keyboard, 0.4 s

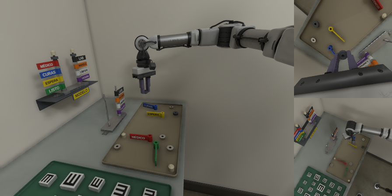R -21 240 685, 0 100 0, -75 0 -66, 25. Camera 381, -2 38 92, 100 5 0

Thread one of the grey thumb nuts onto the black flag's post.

> a94 r61 s5 q15 x25
